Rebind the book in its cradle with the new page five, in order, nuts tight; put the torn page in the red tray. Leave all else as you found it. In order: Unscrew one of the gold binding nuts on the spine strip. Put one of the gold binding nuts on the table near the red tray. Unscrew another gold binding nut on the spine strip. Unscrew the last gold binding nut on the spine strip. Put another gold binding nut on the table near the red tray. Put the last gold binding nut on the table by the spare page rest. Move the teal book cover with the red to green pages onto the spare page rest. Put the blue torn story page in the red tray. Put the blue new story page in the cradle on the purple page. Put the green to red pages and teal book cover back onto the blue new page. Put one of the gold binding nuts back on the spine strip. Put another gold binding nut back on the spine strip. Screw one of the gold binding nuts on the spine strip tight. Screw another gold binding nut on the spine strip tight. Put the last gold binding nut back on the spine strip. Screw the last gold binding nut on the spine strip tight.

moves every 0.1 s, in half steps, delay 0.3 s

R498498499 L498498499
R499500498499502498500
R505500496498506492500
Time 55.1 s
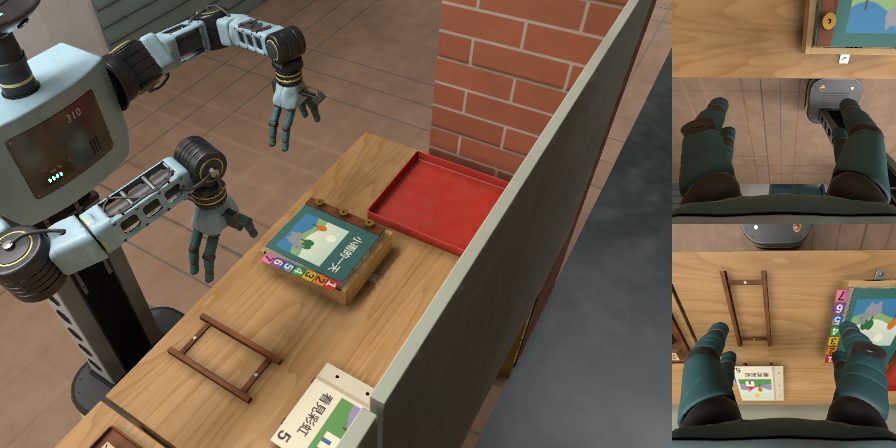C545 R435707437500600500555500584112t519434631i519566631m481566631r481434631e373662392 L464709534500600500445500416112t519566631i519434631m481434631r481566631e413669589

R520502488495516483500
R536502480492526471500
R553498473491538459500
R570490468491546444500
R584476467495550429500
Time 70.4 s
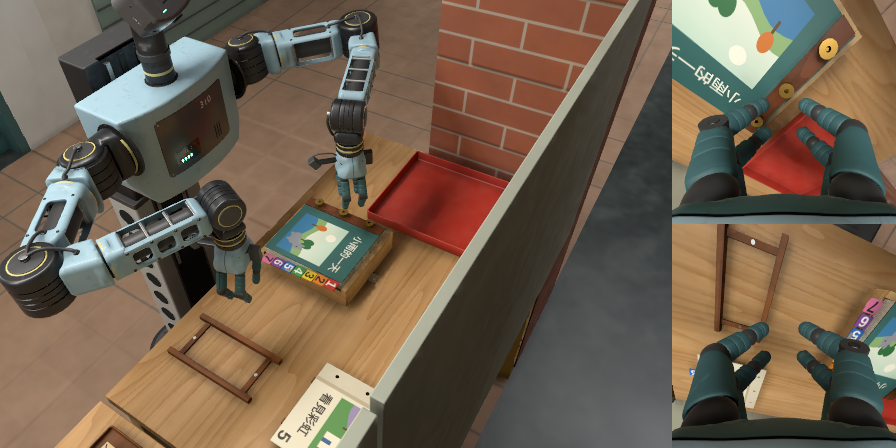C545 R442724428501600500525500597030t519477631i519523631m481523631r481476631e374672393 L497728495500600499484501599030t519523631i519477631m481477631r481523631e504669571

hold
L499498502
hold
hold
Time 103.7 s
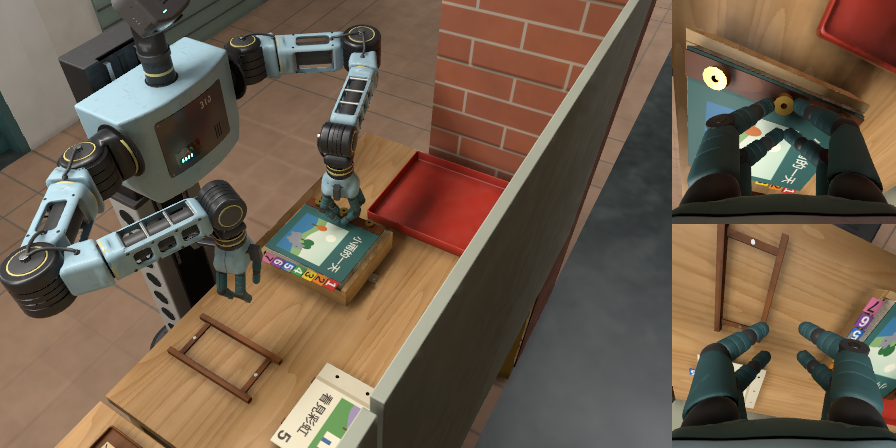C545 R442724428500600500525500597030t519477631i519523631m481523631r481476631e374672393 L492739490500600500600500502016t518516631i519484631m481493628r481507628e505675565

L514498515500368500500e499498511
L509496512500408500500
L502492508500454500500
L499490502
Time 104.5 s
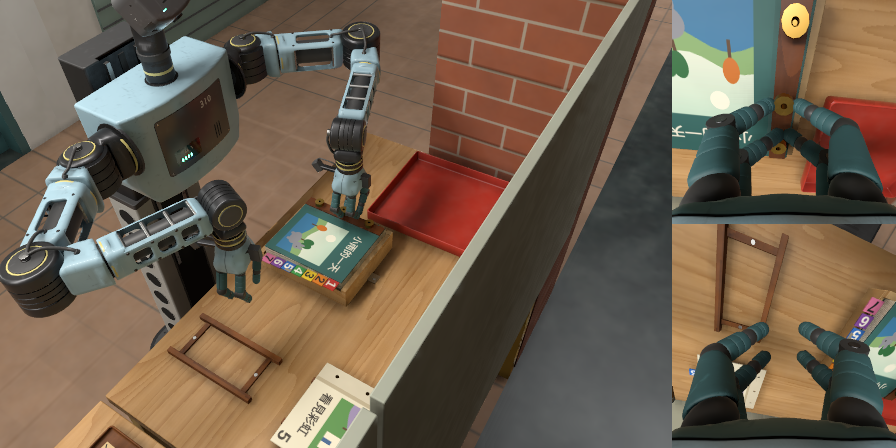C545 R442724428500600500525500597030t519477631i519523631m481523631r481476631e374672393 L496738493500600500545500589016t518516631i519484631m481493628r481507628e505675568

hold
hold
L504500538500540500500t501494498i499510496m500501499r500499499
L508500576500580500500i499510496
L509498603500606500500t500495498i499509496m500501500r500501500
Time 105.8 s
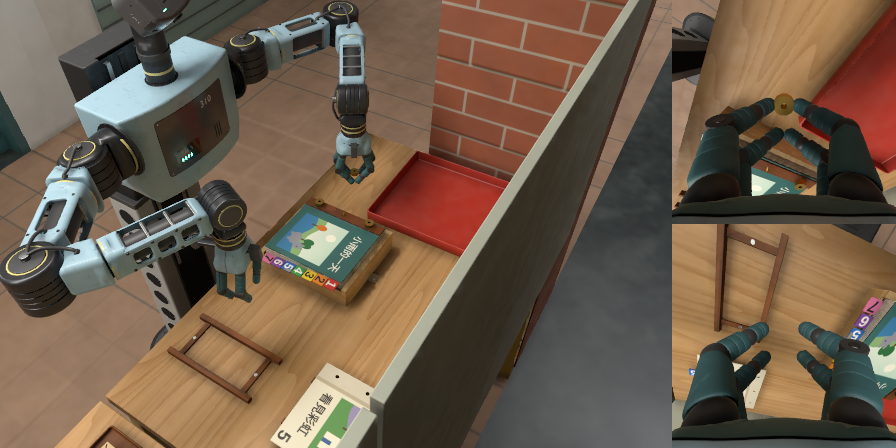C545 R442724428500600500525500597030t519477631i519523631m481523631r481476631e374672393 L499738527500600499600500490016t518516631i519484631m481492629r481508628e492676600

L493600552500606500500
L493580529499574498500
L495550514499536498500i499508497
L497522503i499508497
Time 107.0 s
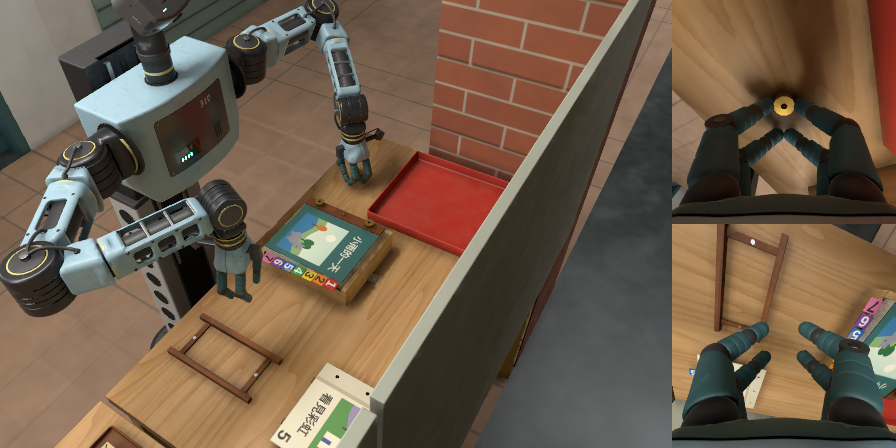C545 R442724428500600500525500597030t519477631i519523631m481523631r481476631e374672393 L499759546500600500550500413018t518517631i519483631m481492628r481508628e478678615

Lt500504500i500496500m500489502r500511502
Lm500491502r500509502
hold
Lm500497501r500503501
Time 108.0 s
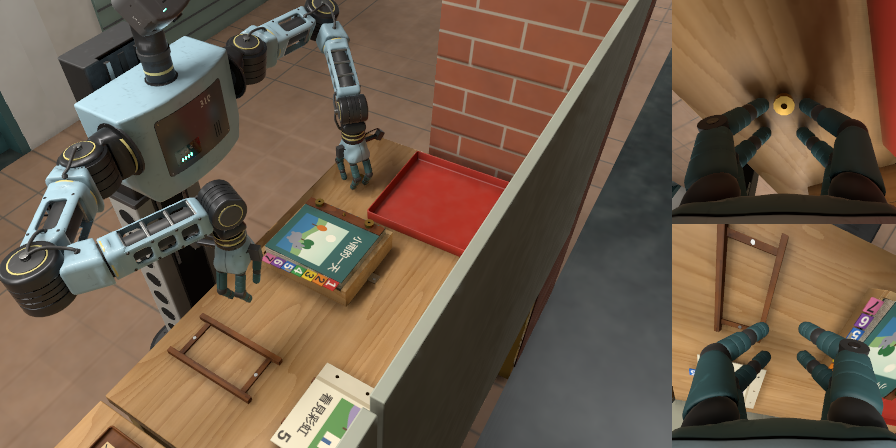C545 R442724428500600500525500597030t519477631i519523631m481523631r481476631e374672393 L499759546500600500550500413031t518523631i519477631m481477631r481523631e478678615

R553506604500498500500 L505392503500632500500
R555506603 L507404479500634500500
R555506603 L508420454500634500500
R553506602e603494553 L514448428500634500500
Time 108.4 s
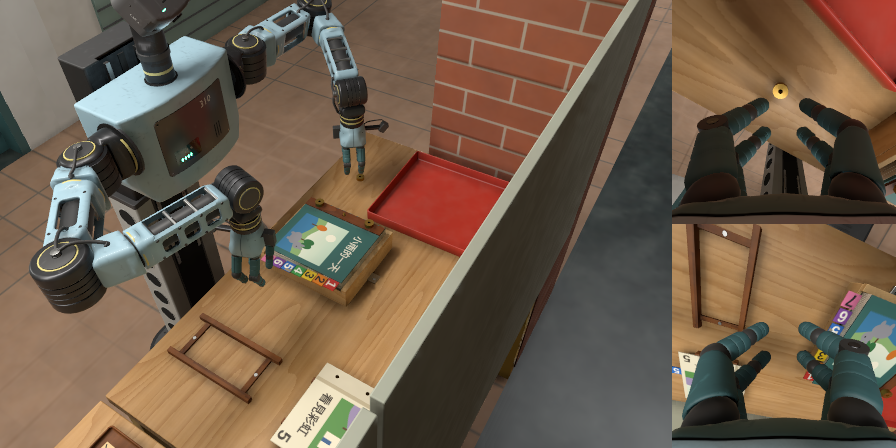C545 R449725441500600499525501597030t519477631i519523631m481523631r481476631e386672394 L499745547500600500496500400031t518523631i519477631m481477631r481523631e474676618

R553506602 L519470410500634500500
R553506602501498498500 L524486396500634500500e589500409
R553504604 L524492392500632500500e583496401
R553504602 L525492385498632499500e574496393
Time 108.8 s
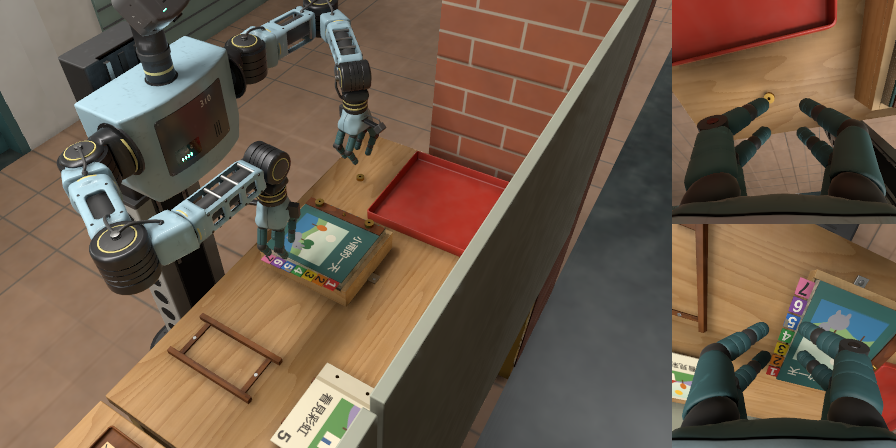C545 R459726460499600499524501597030t519477631i519523631m481523631r481476631e406671402 L501732538500600500423500437031t518523631i519477631m481477631r481523631e480675613

R551506602502498499500 L524494384498632499500e565498389
R549506597 L520494385498626499500e551498389
R546504591 L520494389498618499500e539496392
R540502578 L514494399498602499500
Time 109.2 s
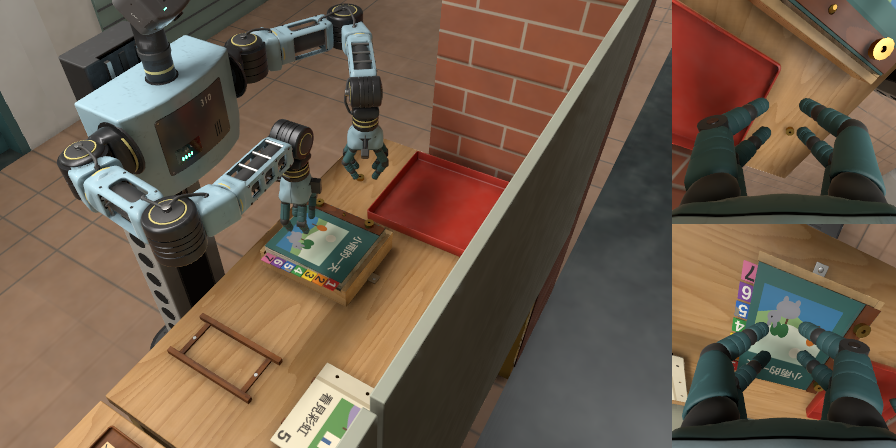C545 R470728478499600499523501597030t519477631i519523631m481523631r481476631e423670415 L507730518499600501401499516031t518523631i519477631m481477631r481523631e495675596

R533502568 L511494412498588499500
R527502555 L507496428498572499500
R522502544501498498500 L505496441498558499500
R515500531 L502498456498542499500
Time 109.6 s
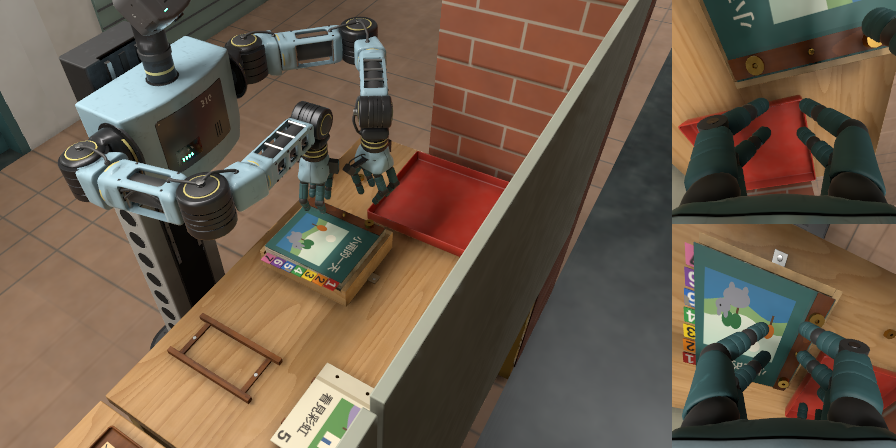C545 R479729496499600499523501597030t519477631i519523631m481523631r481476631e435672434 L511729497499600501441499581031t518523631i519477631m481477631r481523631e504675572

R510500522 L500498469498530499500
R506500513501500498500 L500498484
L498498492499508498500
R498498501 L498498499500502500500
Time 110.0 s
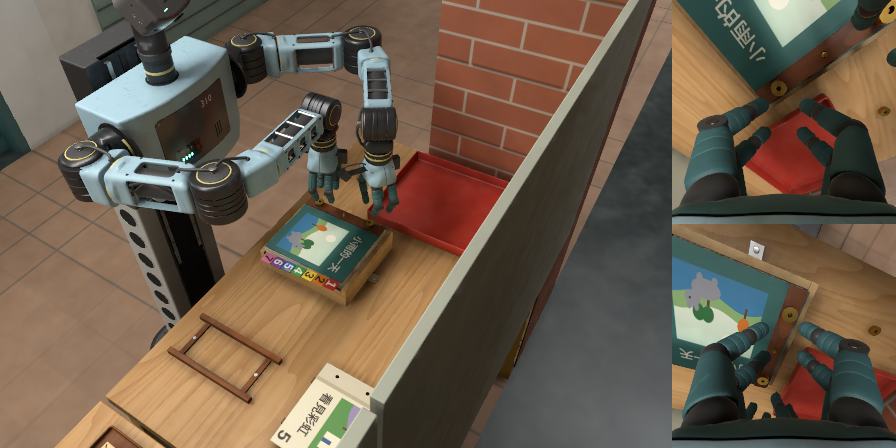C545 R482729502499600499522501598030t519477631i519523631m481523631r481476631e437672440 L512729489499600500466499594031t518523631i519477631m481477631r481523631e505675565

hold
hold
hold
hold
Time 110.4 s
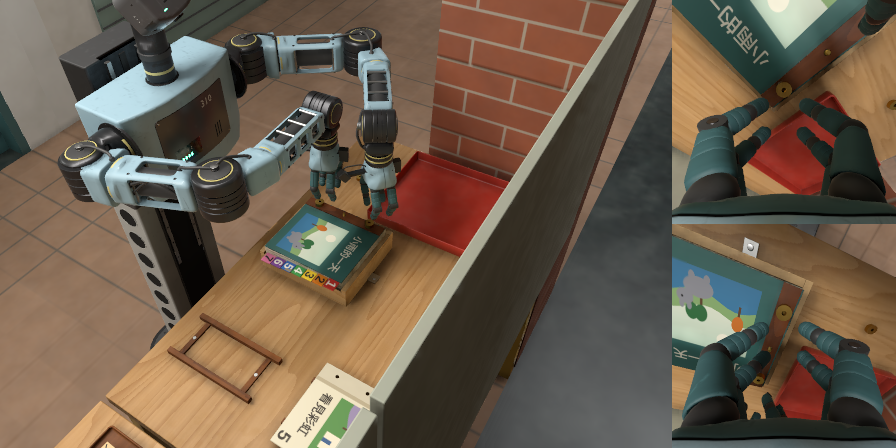C545 R483729503500600500522500598030t519477631i519523631m481523631r481476631e438672442 L512729487500600500471500596031t518523631i519477631m481477631r481523631e505675563

hold
hold
R496498499 L495498497
hold
hold
R498498499
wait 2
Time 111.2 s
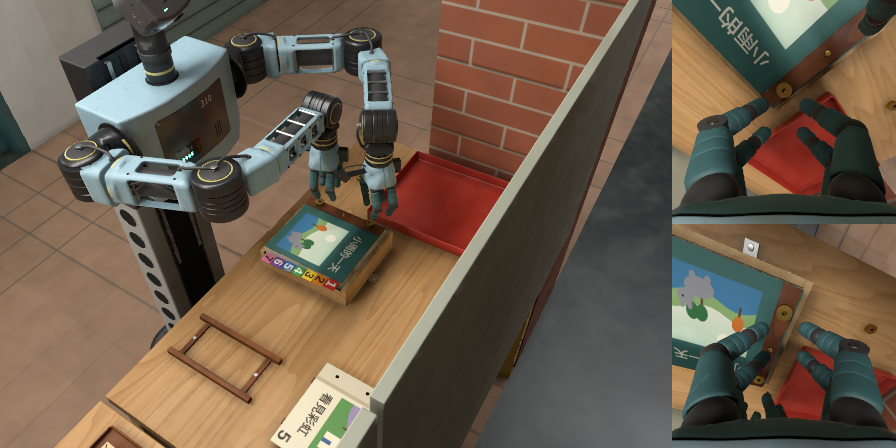C545 R483729503500600500522500598030t519477631i519523631m481523631r481476631e438672441 L512729487499600500471500596031t518523631i519477631m481477631r481523631e505675563

R496518499500506500500 L498516499499506498500
R494536500499512498500 L497534497499512498500
R493548498499518498500 L496548495499518498500
R493546498500518500500 L497548497500518500500
R495536497 L498538499500512500500
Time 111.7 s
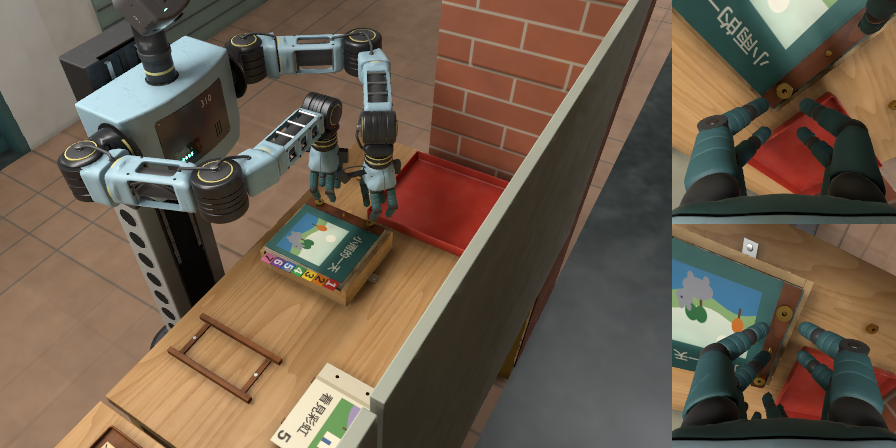C545 R483731503500600500524500597030t519477631i519523631m481523631r481476631e438672441 L512731487500600500473500596031t518523631i519477631m481477631r481523631e505675563

R496526499 L498524499
L498512499
Rt500505500i500494500m500494500r500506500 Lt500494500i500505500m500506500r500494500
R498500499t500503500i500497499m500497499r500503499 Lt500497500i500502500m500503500r500497500
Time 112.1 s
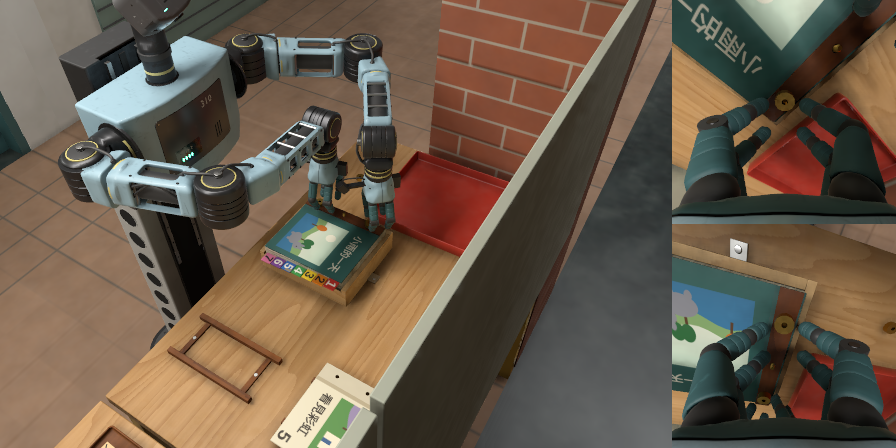C545 R482739503500600500533500595030t519477631i519523631m481523631r481476631e438676441 L512739486500600500482500598031t518523631i519477631m481477631r481523631e505679562

Rt500508498i500488496m500488496r500513496 Lt500493498i500512497m500512496r500488496
Rt500505500i500495500m500495500r500505500 Lt500495500i500504500m500505500r500495500
Ri500502501 Lt500501501i500503501
Rt500497501m500499502r500501502 Li500497501m500501502r500499502
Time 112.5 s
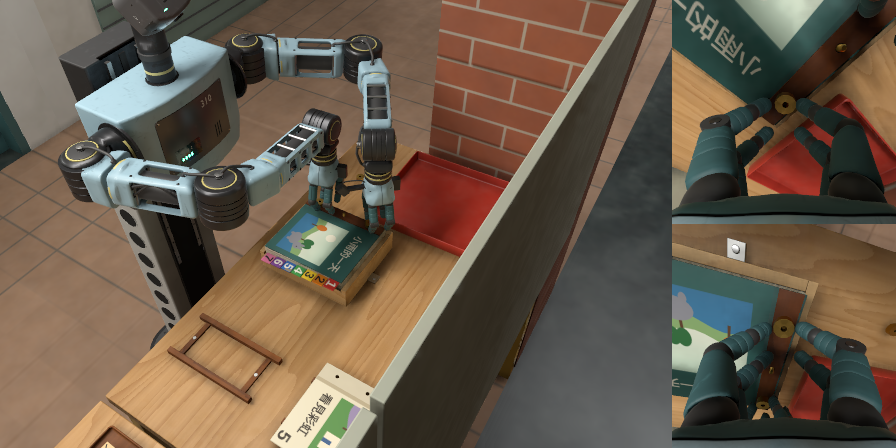C545 R482740503500600500533500595023t519480631i519519631m481519631r481480631e438677441 L512740486500600500482500598024t518520631i519479631m481481631r481519631e505679562

Rt500501500i500498500m500500501r500501500 Lt500497499i500502500m500501500r500499500
Rt500509496i500486495m500489495r500512495 Lt500490497i500512496m500511496r500490496
Rt500517493i500475489m500479489r500521489 Lt500485494i500520491m500518491r500482491
Rt500519492i500472486m500475486r500524487 Lt500483493i500523489m500521489r500479489
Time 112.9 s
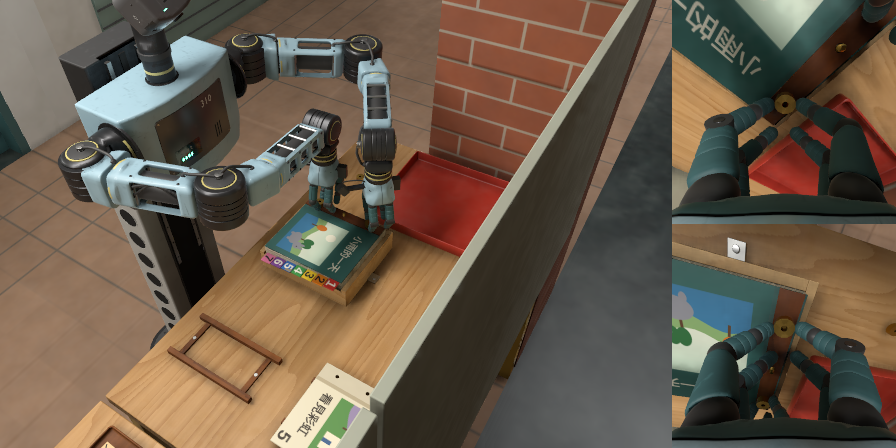C545 R482740503500600500533500595021t519482631i519519631m481514631r481485631e438677441 L512740486500600500482500598022t518520632i519482631m481486631r481514631e505679562

Rt500518492m500483490r500517490 Li500523489m500515492r500485492
L496498499t500483493i500524488m500515492r500485492
R496498501500492500500 L494498502500492500500t500482492i500527486m500517490r500483490
R498498509500452500500 L491498506500450500500
R498498515500404500500 L489498513500404500500
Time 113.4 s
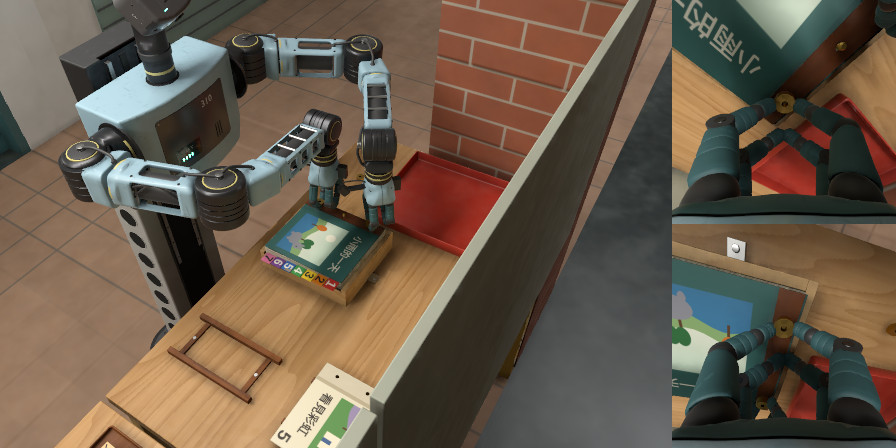C545 R482740503500600500532500595014t518485630i519516630m481505627r481495627e438677441 L512740486500600500482500598015t518516630i519485630m481495627r481506627e505679562

R495498520502372499500 L484498517500372500500
R489498522502362499500 L477496515500362500500e499500513
R485498521500360500500 L475496509500358500500e500498506
R482498517500358500500 L474498505501356502500e500500506
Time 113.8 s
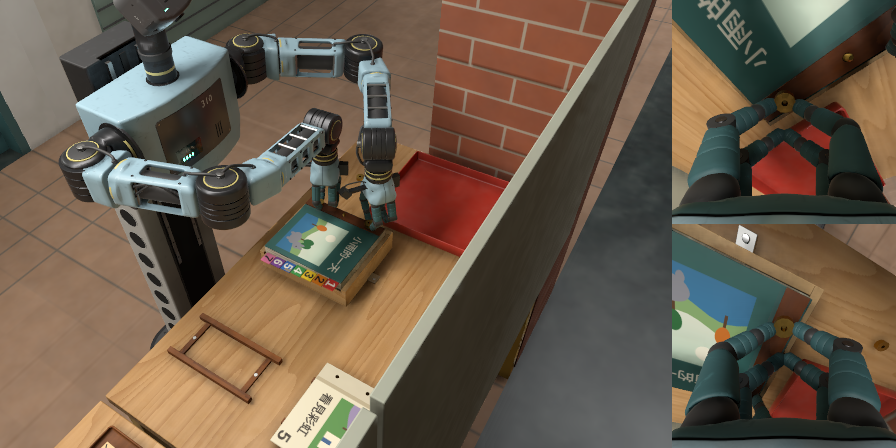C545 R483740504500600500506500600014t519485630i519516630m481505627r481495627e438677442 L512740488500600500457500590013t518515630i519486630m481495627r481505627e505680563

R478498512500358500500 L473498499500356500500e500502500
R477498506502358499500 L473498493500356500500
R476498502502360499500 L476496488500358500500
R474498497500360500500 L481498482500358500500
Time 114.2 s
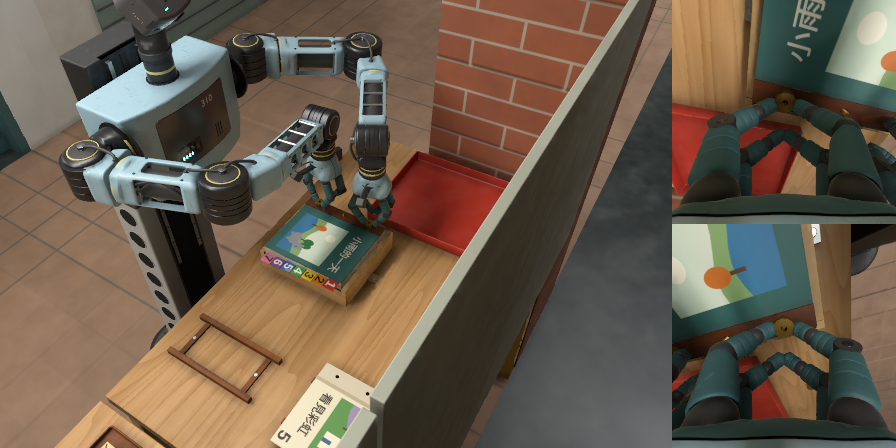C545 R481740508500600500427500568014t519485630i519515630m481505627r481495627e439677444 L508740491500600500403500524013t517515630i519486630m481495627r481505627e505680566

R475498492500360500500 L484498478500356500500
R478498487500358500500 L487498476500356500500
R481498484500358500500 L495498474500356500500
R487498481500358500500 L499498475500356500500e501498479
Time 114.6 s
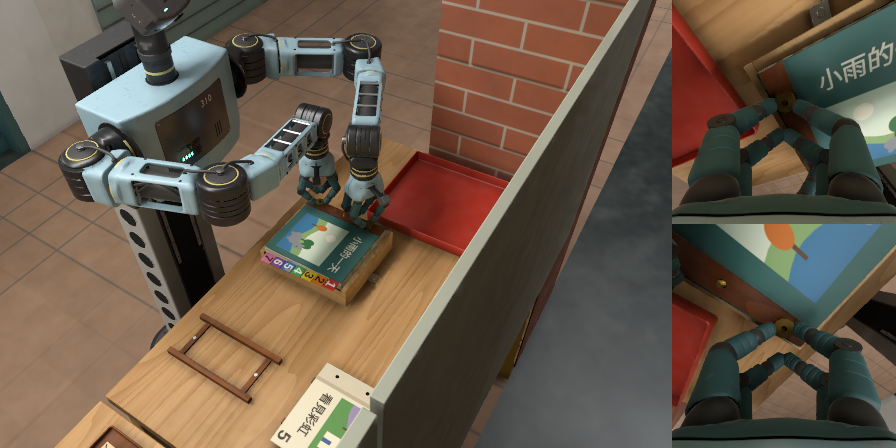C545 R477740509500600500401500485014t519485630i519515630m481505627r481495627e438677443 L504740490500600501420500440013t517515630i519486630m481495627r481505627e505681565

R490498478500360500500 L506498476499356498500e500500477
R496498476500360500500 L510498476499356498500i499526486e500500477
R500498477500358500500 L516498481499356498500i499526486
R506498478500358500500 L521498484500358500500i499526486
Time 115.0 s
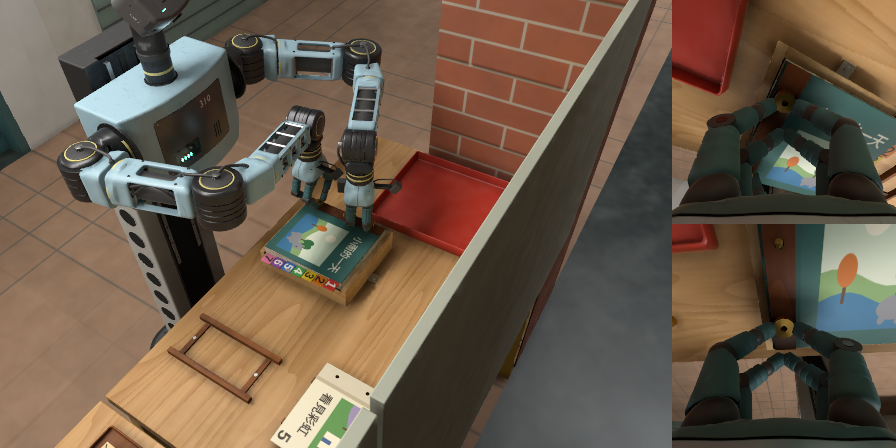C545 R473740507500600500450500413014t519485630i519515630m481505627r481495627e437676440 L502740485499600500498500400013t517515630i519486630m481495627r481505627e505682561

R511498480500358500500 L522498490500358500500i499526486
R514498484500360500500 L523498494502358499500t501483493i498526486
R517498487499360498500 L523498500502356499500i498526486
R520498490499360498500 L522498506502356499500i498526486
